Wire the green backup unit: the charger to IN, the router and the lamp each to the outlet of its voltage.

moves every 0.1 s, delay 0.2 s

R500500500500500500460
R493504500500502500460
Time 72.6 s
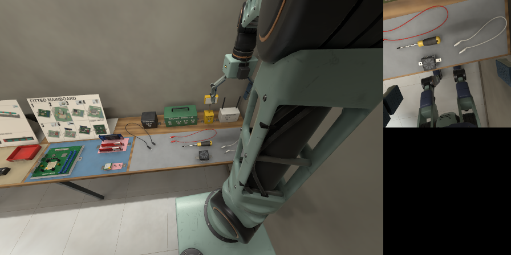C550 R548589365501600500599499515138e529500281

R483511501500506500460
R472519502501512500460
R463524502501517500460
R459527502502520500460
R457528503502523500460
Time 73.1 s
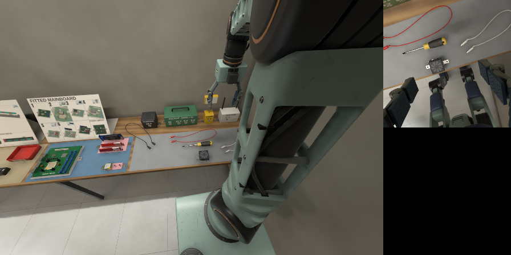C550 R539595365501600501600499503091e527500281

R458527502502526500460
R458528502502528499466
R458528502502530499500
R458528502502531499500e467509509
R458528503503532499500e463512509
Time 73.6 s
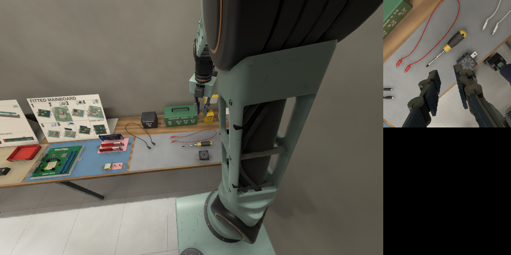C550 R516610367504600504590498457020e519502285

R460528503503532499500e461515508
R461527502502532499500
R462527502501532498500
R462529502501532498500
R462530502501532498500
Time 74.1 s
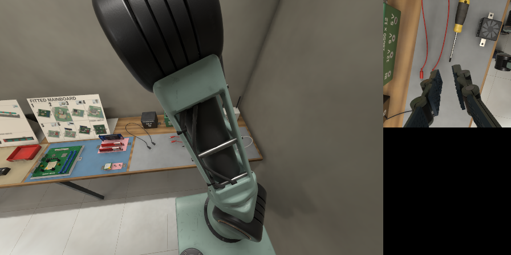C550 R494625368509599504550499414020e498509290

R462530502501532498500
R460531502501531498500
R460532502500530498500
R461532502500529498500
R461532502500528498500
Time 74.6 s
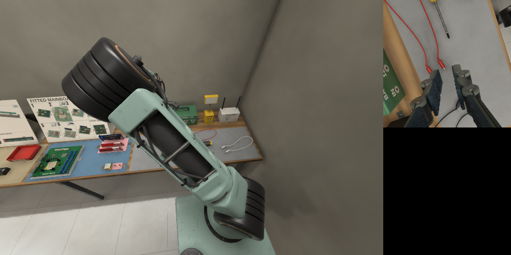C550 R473641370515599498494499400020e475526295

R461531501499526498500
R462530502499523499500
R463530503500520499500
R469525502500516499500
R477518501500511500500
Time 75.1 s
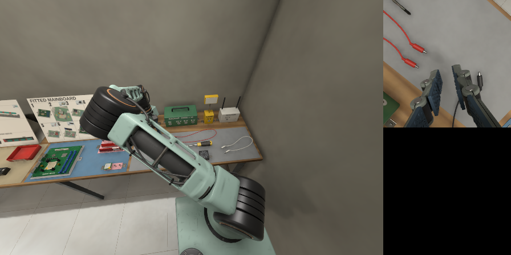C550 R453657371517598490451500413020e461549302

R486511501500506501500
R493505501
hold
R500500501
hold
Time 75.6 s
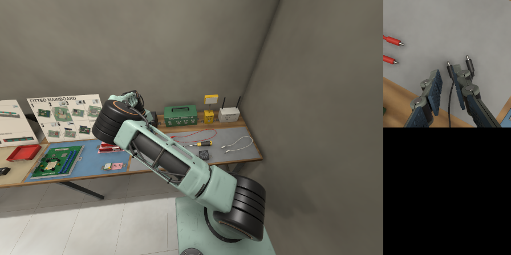C550 R442666372516598487437500423020e458560306

hold
R500501500
R499509500
R497519500501498500500
R496526500501497501500e494517500
R496527499501497501500e495516500
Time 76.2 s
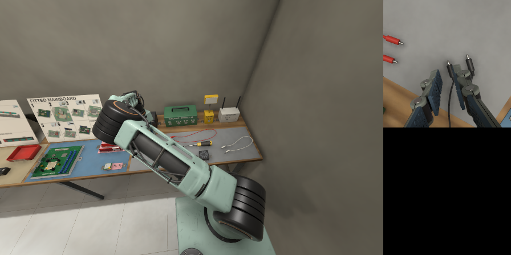C550 R442667372515598487437500423020e458561307

R498524500501497501500e497513502
R499518500
R500513500
R500508500
R500505500
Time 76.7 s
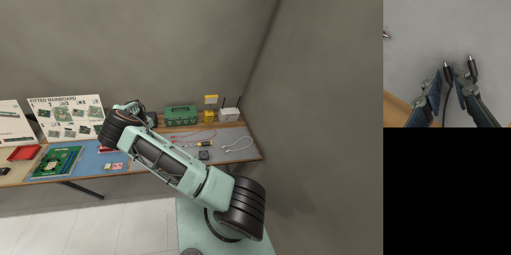C550 R441680372515598489441500419020e456569307

hold
hold
R498502500498500499500
R497500501498500498500
hold
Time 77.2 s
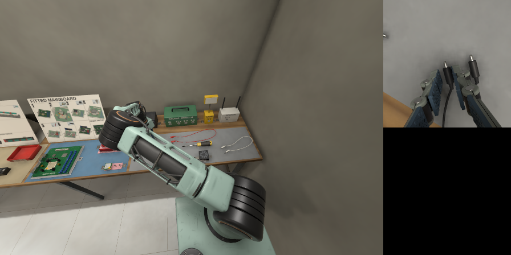C550 R441681372515598490441501419020e456569308

R499500501499500500500
R500500500
hold
R500500500500500500480
hold
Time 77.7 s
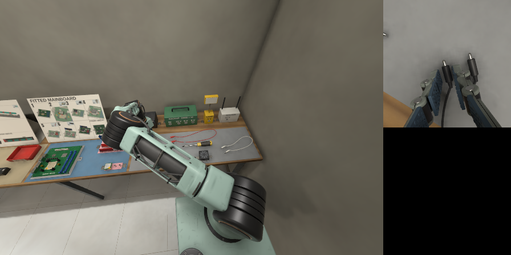C550 R440681372517598487441500420020e456571309

hold
hold
hold
hold
R500499500
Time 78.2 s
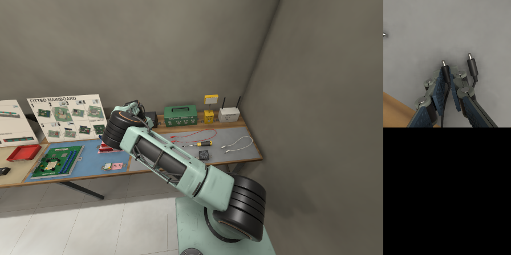C550 R440681372517598487441500420011e456571309

R500489500500498500500
R500480501500495500500
R501480501500486500500
R501486501500477500500
R501490502501473500500
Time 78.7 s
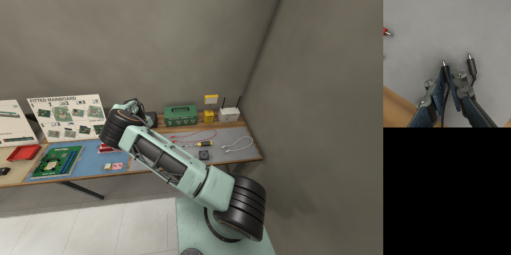C550 R440678372517598488442500418011e457568308

R501491503501473500500
R502493504500473500500
R502495505500472500500
R503497506500472500500
R503499507500473500500
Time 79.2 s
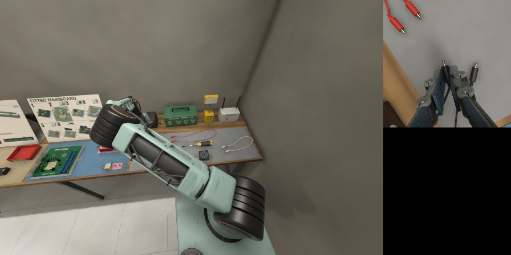C550 R441671374521598498487500401011e457561304

R503500507500473500500e502492497
R503500507500472501500e503490497
R503500506500472501500
R503499507501472501500
R503500507501472500500
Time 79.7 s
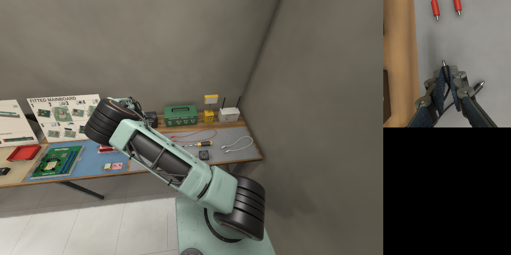C550 R443670377519598508539500408011e458556303

R503500507500473500500
R503500507500473500500
R503499508500473501500
R502499507500472501500
R502500508500472500500
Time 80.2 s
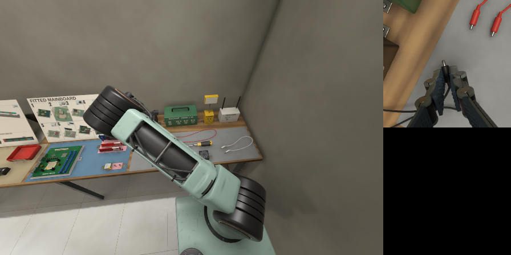C550 R444670381514598516576500435011e463549305

R502500509500472500500
R501500510500473500500
R501500511500473501500
R501500512500476501500
R502500512500485500500
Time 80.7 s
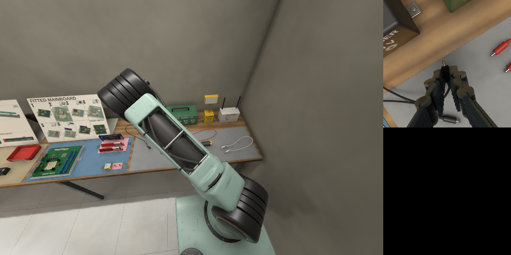C550 R445670386503598520599500487011e471543312

R501500510
R500500505
hold
R501500501
hold
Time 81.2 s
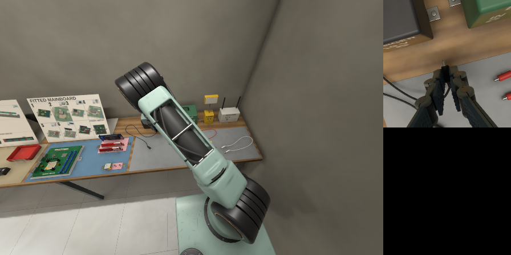C550 R446670391498598520599500511011e476543318

R499501500
R491502499
R481504499500499500500
R473506501
R470507503
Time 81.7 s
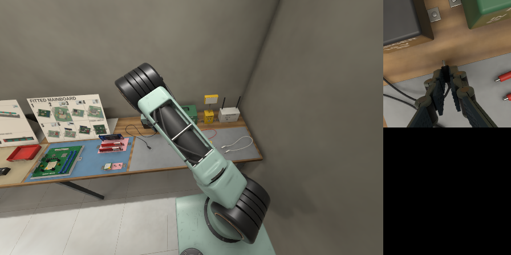C550 R444671391498598520599500510011e475544318

R472506504
R478505505500499500500
R485503505
R491502503
R496500501500500501500
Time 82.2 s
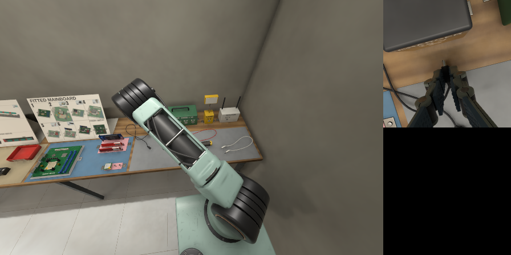C550 R431674392499598520599499511011e469554318

R499500500
hold
hold
R503500505
R506499510499500499500
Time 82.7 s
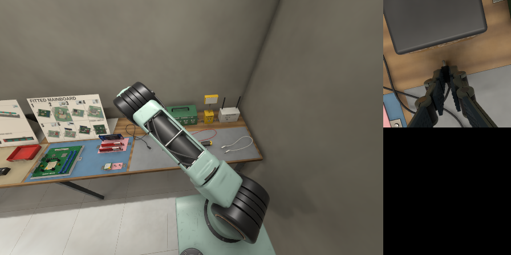C550 R428674394498598520599500512011e469556319

R505499511
R502500509
R499500508
R499500508
R499500510
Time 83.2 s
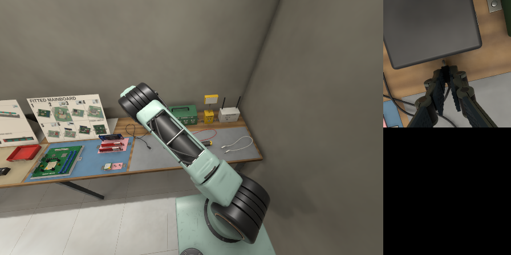C550 R430674397499598519599499512011e470558321

R499500512
R498500514
R498500515
R498501517
R498501518
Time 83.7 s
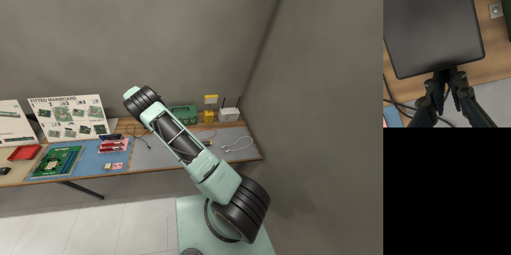C550 R429674401500599517599498512011e470563325

R498500515
R498500514
R499500509
R500500504
R500499500
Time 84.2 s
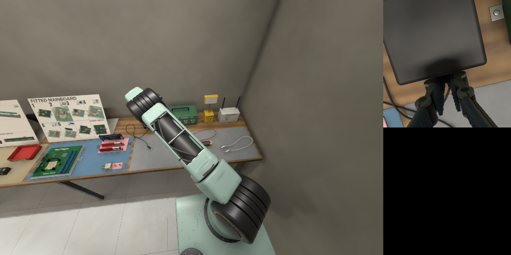C550 R429674402500599516599498512011e471565326

R500499498
R500499498
hold
hold
R500499498500500500510
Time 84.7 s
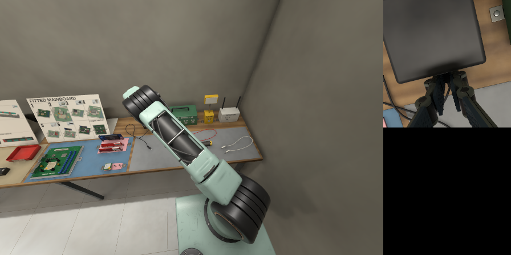C550 R429674401499598519599499512010e471561323

hold
R500499498
hold
R501494499
R501483496500501500500
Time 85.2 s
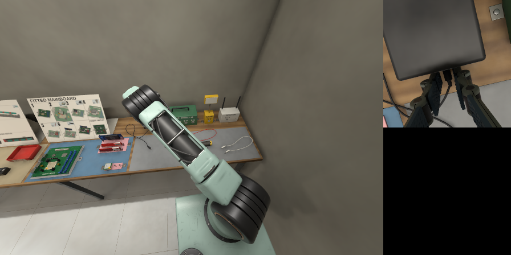C550 R429674401499598519599499512021e470561323

R502477491500509500500
R503479486500521499500
R503485483500530499500
R503490482500533499500
R504495483500533499500
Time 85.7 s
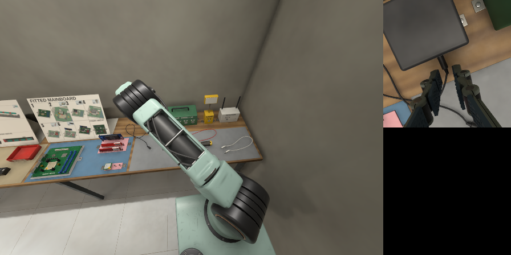C550 R430665396503598519600499491021e469554318

R504499484500533500500
R504501484500533500500e487507486
R504501484500533499500
R503500485500533499500
R504501486500533499500
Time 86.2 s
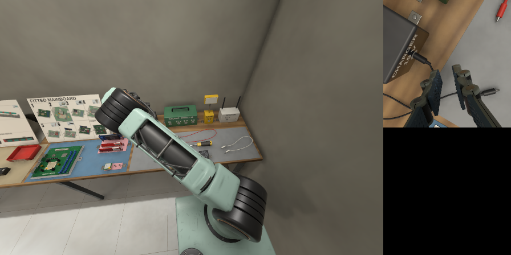C550 R432663387513598515575500434021e462555309

R503501485500533500500
R502502485500533500500
R503502485500533499500
R503503484500533499500
R504502484500533500500
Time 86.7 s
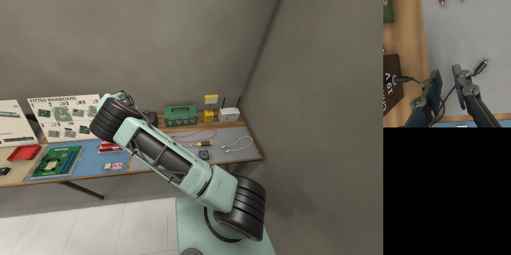C550 R434663380519598506529500404021e459558306

R504502483499533500500
R503503483499532499500
R504504480500533499500
R504504481500528499500
R503502485500519500500
